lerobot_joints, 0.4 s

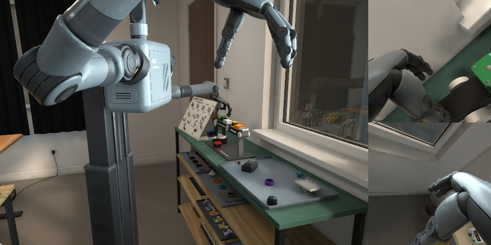R joints 0 82 40 103 -102 95 -165, 459 -441 522, 0 0 -100, 98 -18 0, 96, tips 17 -13 122, 29 106 123, 6 107 125, -18 107 121. L joints -29 50 41 85 54 -55 -9, 269 791 191, -7 14 -99, -86 -51 -1, 75, tips 23 2 124, 27 -90 125, 6 -90 125, -13 -40 67. Torso joints 806. Base. Camera 466 -928 515, -26 94 -21, 97 26 -2
{"right_j1.pos": -0.2, "right_j2.pos": 81.6, "right_j3.pos": 39.9, "right_j4.pos": 102.7, "right_j5.pos": -101.9, "right_j6.pos": 94.8, "right_j7.pos": -164.9, "right_grip.pos": 100, "right_thumb_x.pos": 16.9, "right_thumb_y.pos": -12.7, "right_thumb_z.pos": 121.9, "right_index_x.pos": 29.1, "right_index_y.pos": 106.0, "right_index_z.pos": 123.5, "right_middle_x.pos": 5.6, "right_middle_y.pos": 107.0, "right_middle_z.pos": 124.6, "right_ring_x.pos": -18.0, "right_ring_y.pos": 106.8, "right_ring_z.pos": 121.1, "left_j1.pos": -29.4, "left_j2.pos": 49.9, "left_j3.pos": 40.9, "left_j4.pos": 84.5, "left_j5.pos": 53.9, "left_j6.pos": -54.6, "left_j7.pos": -9.3, "left_grip.pos": 78, "left_thumb_x.pos": 22.6, "left_thumb_y.pos": 1.5, "left_thumb_z.pos": 123.6, "left_index_x.pos": 27.5, "left_index_y.pos": -89.9, "left_index_z.pos": 124.9, "left_middle_x.pos": 5.6, "left_middle_y.pos": -90.0, "left_middle_z.pos": 125.0, "left_ring_x.pos": -13.1, "left_ring_y.pos": -40.3, "left_ring_z.pos": 66.8, "t1.pos": 806.0, "forward.pos": 0.0, "left.pos": 0.0, "turn_left.pos": 0.0}

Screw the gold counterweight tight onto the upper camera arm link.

{"right_j1.pos": -0.5, "right_j2.pos": 81.3, "right_j3.pos": 40.3, "right_j4.pos": 102.4, "right_j5.pos": -102.0, "right_j6.pos": 94.8, "right_j7.pos": -165.5, "right_grip.pos": 100, "right_thumb_x.pos": 16.8, "right_thumb_y.pos": -12.7, "right_thumb_z.pos": 121.9, "right_index_x.pos": 29.1, "right_index_y.pos": 105.9, "right_index_z.pos": 123.5, "right_middle_x.pos": 5.6, "right_middle_y.pos": 107.0, "right_middle_z.pos": 124.6, "right_ring_x.pos": -18.0, "right_ring_y.pos": 106.8, "right_ring_z.pos": 121.1, "left_j1.pos": -32.6, "left_j2.pos": 47.8, "left_j3.pos": 43.1, "left_j4.pos": 87.8, "left_j5.pos": 54.5, "left_j6.pos": -54.9, "left_j7.pos": -10.3, "left_grip.pos": 79, "left_thumb_x.pos": 12.7, "left_thumb_y.pos": 0.7, "left_thumb_z.pos": 122.6, "left_index_x.pos": 27.2, "left_index_y.pos": -89.8, "left_index_z.pos": 124.8, "left_middle_x.pos": 5.6, "left_middle_y.pos": -90.2, "left_middle_z.pos": 125.0, "left_ring_x.pos": -13.3, "left_ring_y.pos": -40.3, "left_ring_z.pos": 66.9, "t1.pos": 806.0, "forward.pos": -0.2, "left.pos": 0.0, "turn_left.pos": 0.2}
